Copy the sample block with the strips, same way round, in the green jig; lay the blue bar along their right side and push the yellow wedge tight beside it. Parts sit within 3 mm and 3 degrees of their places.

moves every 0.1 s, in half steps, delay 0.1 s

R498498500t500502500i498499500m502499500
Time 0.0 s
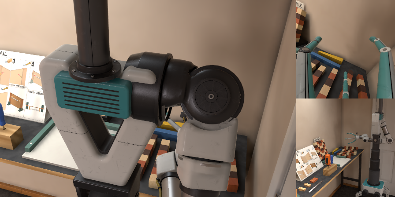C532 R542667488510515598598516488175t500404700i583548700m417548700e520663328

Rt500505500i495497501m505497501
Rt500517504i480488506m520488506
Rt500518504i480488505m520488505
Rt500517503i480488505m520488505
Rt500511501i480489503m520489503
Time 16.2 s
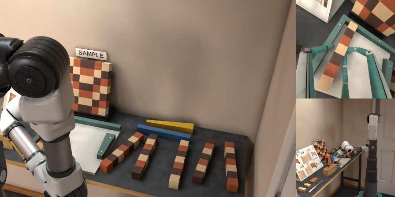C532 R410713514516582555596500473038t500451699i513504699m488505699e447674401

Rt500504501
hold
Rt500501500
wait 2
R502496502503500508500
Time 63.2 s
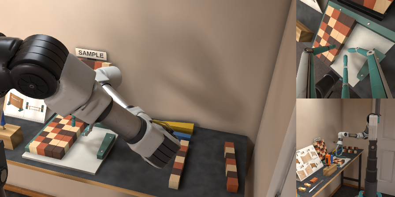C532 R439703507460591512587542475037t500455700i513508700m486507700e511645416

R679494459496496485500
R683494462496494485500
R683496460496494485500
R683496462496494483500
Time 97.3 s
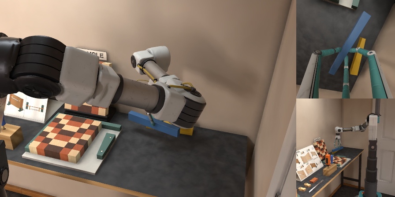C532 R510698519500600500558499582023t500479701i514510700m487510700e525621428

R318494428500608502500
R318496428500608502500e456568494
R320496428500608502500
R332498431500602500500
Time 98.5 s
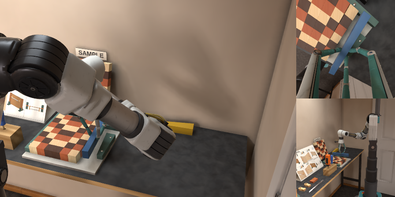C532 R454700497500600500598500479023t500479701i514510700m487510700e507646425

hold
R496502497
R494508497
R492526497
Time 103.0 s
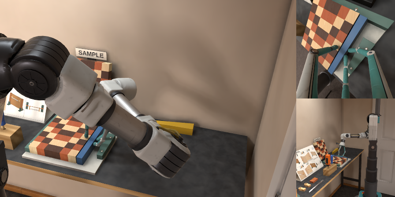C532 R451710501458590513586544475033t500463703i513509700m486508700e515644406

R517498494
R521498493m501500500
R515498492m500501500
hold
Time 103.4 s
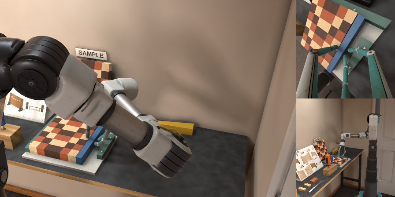C532 R453710501458590513586544475031t500463703i513508700m487507700e516643405

R503498496
hold
hold
R498492498
R498482498
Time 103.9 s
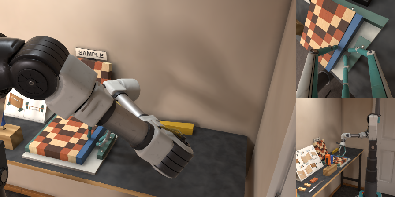C532 R455711500458590513586544475032t500463703i513508700m487507700e516642405

R500464500
R506450503500496498500
R528448516499482494500
R559454530498464488500
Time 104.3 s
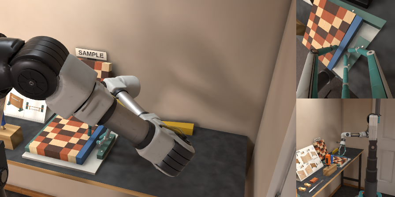C532 R455707500458590513586544475032t500463703i513508700m487507700e517641405

R600468554497440477500
R630480568498422469500
R651486578502408466500
R659490581507402465500
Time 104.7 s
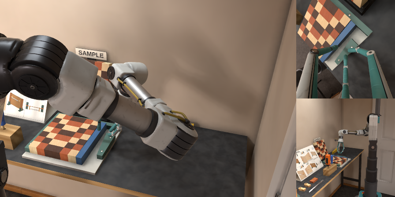C532 R468702506465594502594535498032t500463703i513508700m487507700e520635417

R663492580511400463500
R663492576517400464500
R666494574521400466500
R668494573526398469500
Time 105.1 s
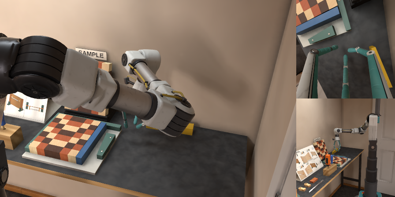C532 R495702518485599493586517547032t500463703i513508700m487508700e519628432

R668496573530398474500
R666496570531400476500
R649500560531412482500
R625506549528428486500
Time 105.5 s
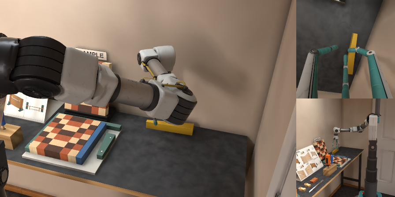C532 R522701530500600503550497586032t500463703i513508700m487508700e521622435

R585514531521450491500
R548520518
R519520507506486497500
R504516503
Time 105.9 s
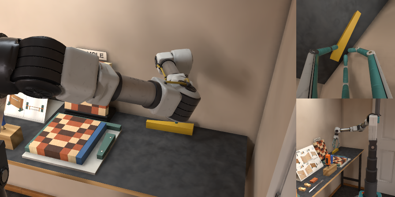C532 R539704538503599516520484597032t500463703i513508700m487508700e523620435

hold
hold
hold
hold
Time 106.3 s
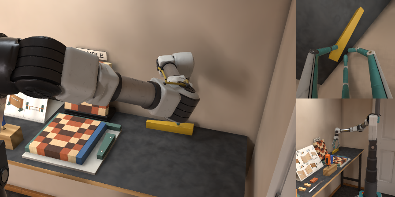C532 R540706538503598517517483597032t500463703i513508700m487508700e522621435

hold
hold
hold
hold
R496494497
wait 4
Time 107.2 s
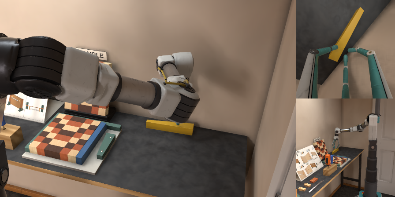C532 R540706538503598517517483597032t500463703i513508700m487508700e522621435

Rt500491497
Rt500493497
Rt500492497
hold
hold
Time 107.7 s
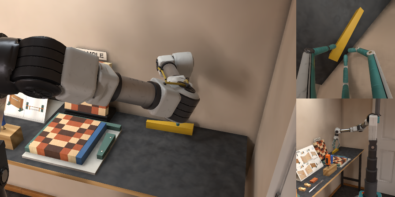C532 R540706538503598517517483597037t500456701i513508700m487508700e522621435

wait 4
R498504498
R498512498
R496530497
R496544499e484512514
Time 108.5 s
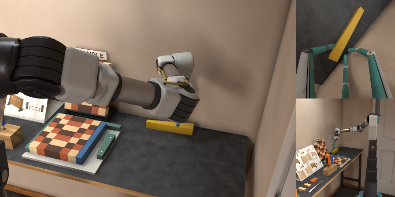C532 R540706538503598517517483597039t500453700i513508700m487508700e522621435

R496546499
R496538499
hold
R496510497
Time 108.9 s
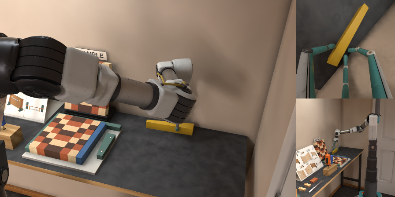C532 R539713539503599517517483597039t500453700i513508700m487508700e520623437

hold
hold
hold
hold
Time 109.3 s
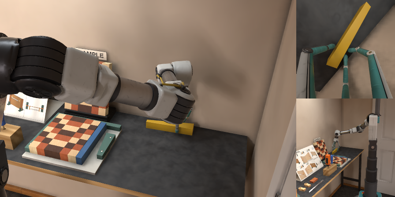C532 R539715539503598517517483597039t500453700i513508700m487508700e519624437

Rt500516500
hold
Rt500515500
Rt500516499
Rt500517498m500495499
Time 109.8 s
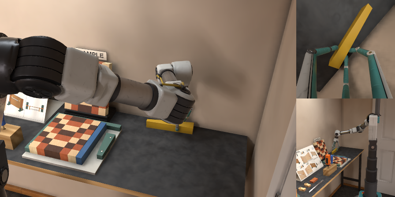C532 R539715539503598517517483597032t500465700i513508700m487510700e519624437

Rt500519496i500496499m500491498
Rt500521494i501492498m500486497
Rt500521494i501488498m501482496
Rt500521494i501484497m504481495
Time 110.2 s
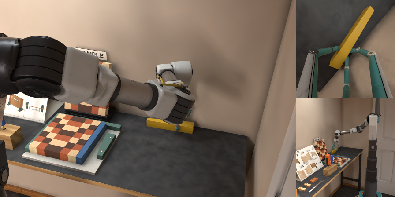C532 R539715539503598517517483597031t500470700i513512700m486513700e519624437

hold
hold
hold
R499490496
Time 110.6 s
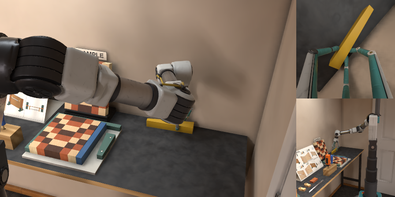C532 R539715539503598517517483597030t500469700i513509699m486511699e519624437

R499480496
R499458496
R497438496500502500500
R485420488500506500500
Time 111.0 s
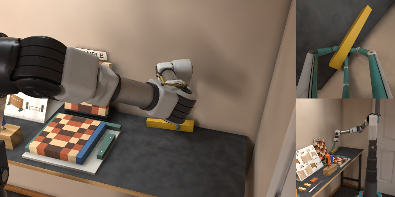C532 R539712538503598517517483597030t500469700i514509699m487511699e520623436

R467416473500516500500
R432430447498532500500
R400450418498550502500
R372472396498564502500
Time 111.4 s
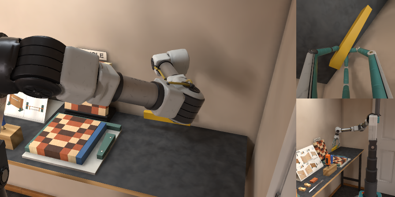C532 R534701534505598517527483595030t500469700i514509699m487511699e525619431

R358484384498572502500
R349492377498576502500
R347494377497578504500e506516452
R347496377497580504500e497524463
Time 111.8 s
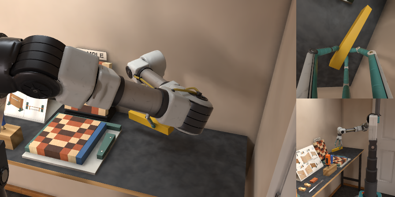C532 R513699517510599513560483578030t500468700i514509699m487511699e529619420

R349496377497580504500e488534472
R347496377497580504500e477548477
R349496377497580504500e468562480
R349496377497580504500e458574482
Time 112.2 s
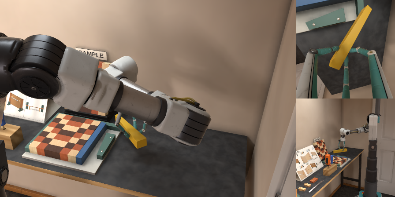C532 R489699498513599507587485547030t500468700i514509699m487511699e527624415

R351496377497580504500e446584483
R350496379500578502500e434590483
R356498384500576502500
R376500399500566502500
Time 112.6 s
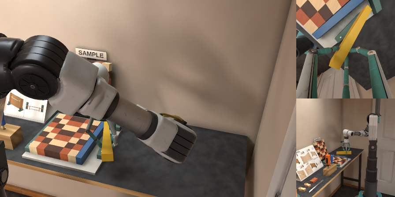C532 R466699479513599501599487507030t500468700i514509699m487511699e519637412

R402504420500552502500
R436508447498534502500
R465512471
R486510486
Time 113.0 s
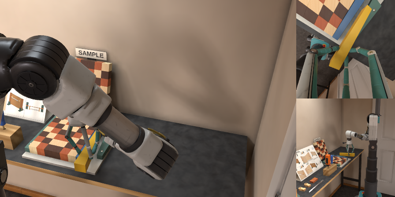C532 R451700467512599498597488480030t500468700i514509699m487511699e508649410

R493508495
hold
hold
R498498498
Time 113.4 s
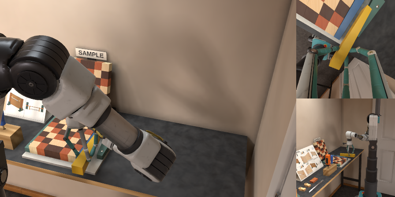C532 R450701466512599497597488478030t500468700i514509699m487511699e506651409

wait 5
R498498498
hold
hold
R496502499502502498500
R494508499504502499500
R492524497504502499500
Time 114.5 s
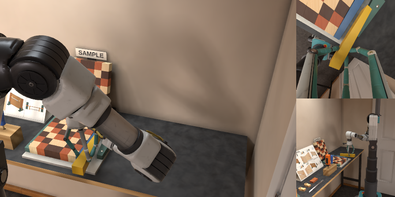C532 R450702466512599497597488478030t500468700i514509699m487511699e506651409

R494540497506502499500e506498483
R496550499e506498483
R498552502e506496485
R499540506
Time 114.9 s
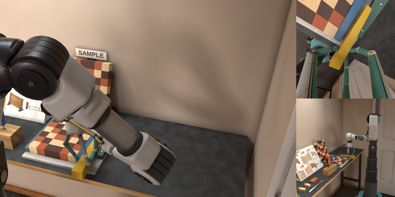C532 R449708466512599499596488477030t500468700i514509699m487511699e506652407

R499526508
hold
hold
R498498502
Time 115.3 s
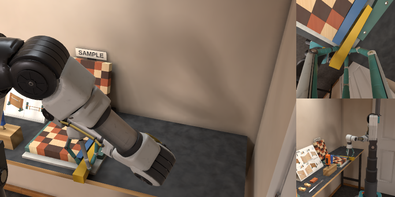C532 R450713468512599499596488477030t500469700i514509699m487511699e506652406

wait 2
Rt500484500i499498501m499494502
Rt500483500i498497501m499492502
Rt500482501i498497502m499491503
R498500498t500490500i499500501m501497501
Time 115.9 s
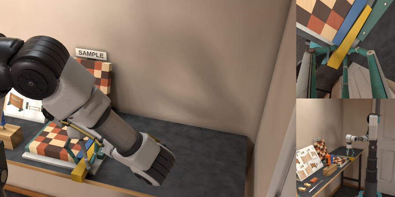C532 R450712468512599500596488476034t500461700i514507699m486507700e506652406

Rt500501500i501501500m502502499
Rt500506499i501502499m502507497
Rt500506500m500509497
Rt500503500m499503499
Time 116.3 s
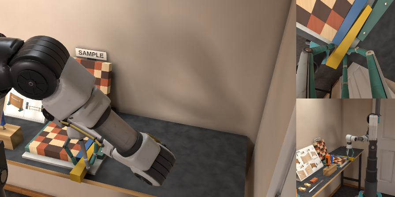C532 R450713468512599500596488476038t500452700i513507700m488506700e506652406

Rt500502500m499499501
Rm500497501
hold
Rm500499500
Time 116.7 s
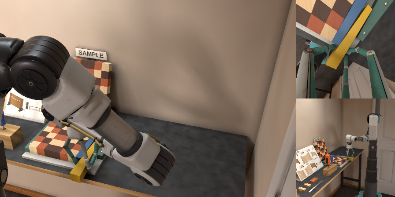C532 R450713468512599500596488476038t500455700i513507700m487509700e506652406

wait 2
R497498492504500499500
R494498481512500498500
R486502454533500496500e512496409
R481504429553500497500e520484361
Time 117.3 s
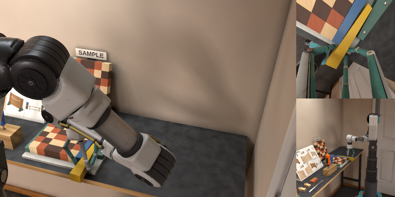C532 R450713467513599503596488476037t500455700i513507700m487508700e506652405

R475504414563498496500e525472342
R475500414565498496500e522462346
R474500422561498496500t500500499e498464334
R475500428557500495500e465466306
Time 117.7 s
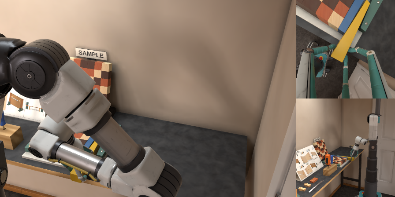C532 R447714457515593533596494473037t500455700i513507700m487508700e508649384

R479500433555502497500e430458279
R490500436547502494500e407444272
R517500446533500494500e426428311
R539500461e457426365
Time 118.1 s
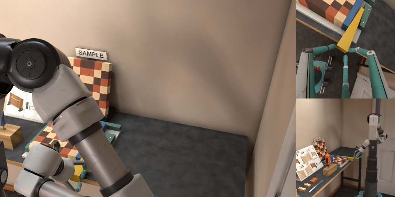C532 R444713450516582555596500471038t500455699i513508700m487508700e499645353

R545500480511498495500e488440424
R536500499e497464461
R527502522506500497500e486490480
R523500543508500497500e470508486
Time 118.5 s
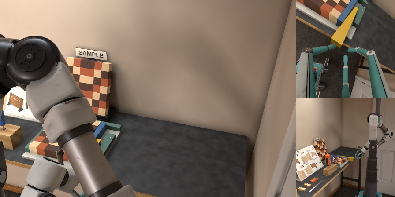C532 R450713445518577562596500472038t500455699i513508700m487508700e494635336

R524502564511500495500e451522486
R526500576513502496500t500501501e435532485
R527500582513502496500e425540490
R527500582513500496500e422542494
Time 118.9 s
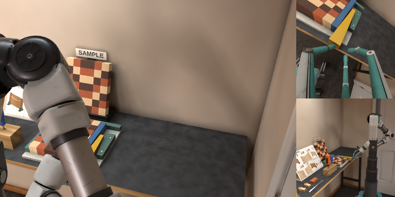C532 R454713455520573566596500472037t500456700i513508700m487508700e487638334

R526500576513500496500e427540501
R523500568510500497500t500499500e437534504
R518500551508500499500t500499499e449526505
R511500536t500498499e461520503
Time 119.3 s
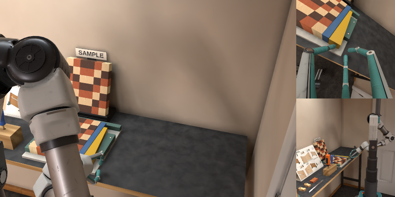C532 R459713466521568570596500472037t500456700i513508700m487508700e475644334

R505500521t500499499e470514500
R502500514e474510501
R501498510t500501500e484506502
Rt500502501e492504503
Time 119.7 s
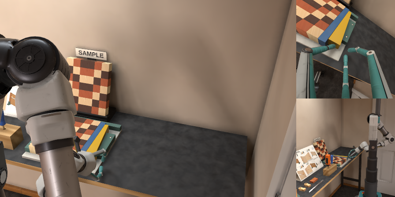C532 R460713470521567571596500472038t500454699i513508700m487508700e469647334

R499500506
Rt500502502
hold
Rt500500501
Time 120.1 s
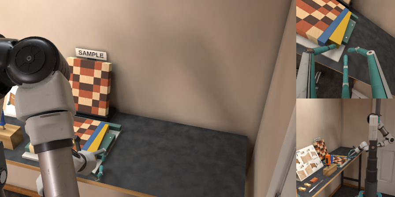C532 R460713471521567571596500472037t500456701i513508700m487508700e468648334

Rt500499499
Rt500497498
Rt500498498
R498498500
Rt500501500
hold
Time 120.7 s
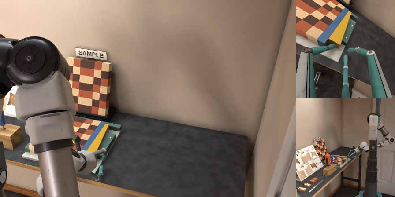C532 R460713471521567571596500472038t500455699i513508700m487508700e468648335

R498498502500500498500
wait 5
R498500502
hold
hold
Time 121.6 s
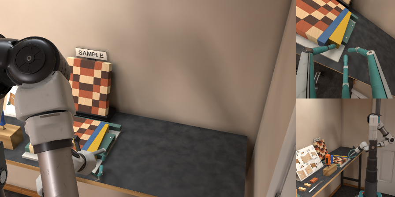C532 R460713471521567571596500472038t500455699i513508700m487508700e468648334

R500500502
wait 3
R495498493
R494498487t500500501e480488481
R491496479e467484472
R491488479e463482471
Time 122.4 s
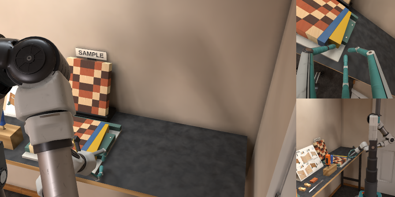C532 R460713470521567571596500472038t500455699i513508700m487508700e467648334

R497468496e488492486
R505442523e515506512
R514412550e539524539
R517392569e550538563
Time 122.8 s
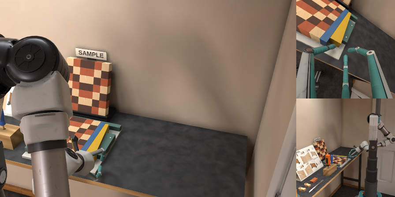C532 R459710469521567571596500472038t500455700i513508700m487508700e463646331

R518382575e552548579
R518382575e547552591
R514402562e535544583
R510426546e526534566
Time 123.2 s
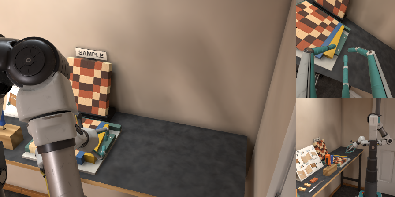C532 R463693479521567571596500472038t500455700i513508700m487508700e470653342

R505456527e515518540
Re509510521
hold
hold
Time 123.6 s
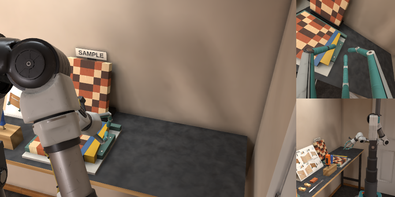C532 R465684485521567571596500472038t500455700i513508700m487508700e473657350

hold
hold
hold
hold
